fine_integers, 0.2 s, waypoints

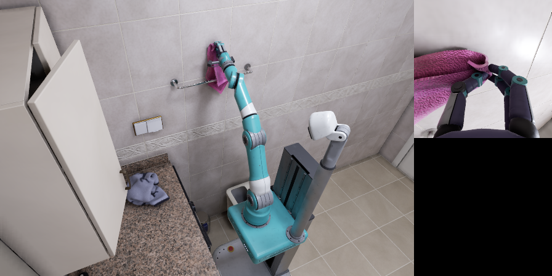R 49 -545 1598, -2 -96 30, 1 30 96, 0, tips 0 2 120, 10 15 122, -10 12 125. Camera 585 581 2155, -29 -67 -68, -92 39 0
4921,-54462,159784,12705,-122,-197,0,0,186,12024,967,1464,12155,-967,1223,12490

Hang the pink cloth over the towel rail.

4907,-54492,157073,13921,-152,-177,18,0,1451,11250,967,881,11880,-967,-675,11635
